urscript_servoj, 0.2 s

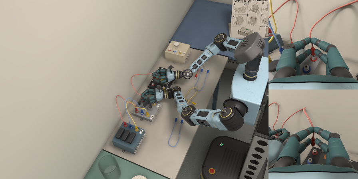R joints 67 38 -105 89 -54 -42 -137, 647 -80 121, 91 42 -2, 42 -91 0, 0, tips 18 -4 132, 19 8 131, -19 10 130, -19 -11 130. L joints 53 -5 -88 45 -33 -83 -158, 665 77 81, 88 47 -1, 47 -88 0, 0, tips 18 0 129, 19 -12 130, -19 -11 130, -19 10 130. Torso joints 685. Base. Camera -4 1067 1615, 38 -51 -77, -88 -45 -13
servoj([1.1743, 0.6582, -1.8254, 1.5498, -0.9346, -0.7341, -2.3917]) # right
rq_move(255) # right
set_thumb([0.018, -0.004, 0.132]) # right
set_index([0.019, 0.008, 0.131]) # right
set_middle([-0.019, 0.010, 0.130]) # right
set_ring([-0.019, -0.011, 0.130]) # right
servoj([0.9259, -0.0797, -1.5299, 0.7798, -0.5801, -1.4420, -2.7570]) # left
rq_move(255) # left
set_thumb([0.018, 0.000, 0.129]) # left
set_index([0.019, -0.012, 0.130]) # left
set_middle([-0.019, -0.011, 0.130]) # left
set_ring([-0.019, 0.010, 0.130]) # left
set_torso([0.685])
set_base([0.000, 0.000, 0.0000])

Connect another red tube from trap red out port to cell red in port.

servoj([1.1743, 0.6572, -1.8254, 1.5481, -0.9346, -0.7332, -2.3911]) # right
rq_move(254) # right
set_thumb([0.018, 0.029, 0.106]) # right
set_index([0.019, -0.036, 0.092]) # right
set_middle([-0.019, -0.033, 0.094]) # right
set_ring([-0.019, 0.031, 0.095]) # right
servoj([0.9219, -0.0972, -1.5315, 0.7505, -0.5787, -1.4325, -2.7561]) # left
set_thumb([0.019, -0.027, 0.108]) # left
set_index([0.019, 0.029, 0.097]) # left
set_middle([-0.019, 0.030, 0.096]) # left
set_ring([-0.019, -0.031, 0.096]) # left
set_base([0.000, 0.000, 0.0003])
